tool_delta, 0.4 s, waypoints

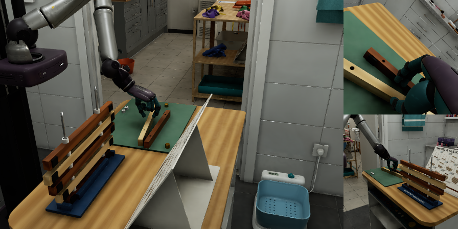R -94 630 1299, 12 99 -2, 98 -12 -14, 27, tips 15 26 124, 24 68 126, 7 68 125, -10 40 66, -22 39 60. Base. Camera 689, 0 44 90, 100 0 0

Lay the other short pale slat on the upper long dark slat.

R499496525500500499499t500500500i500500500m500500500r500500500l501500500 B500500500
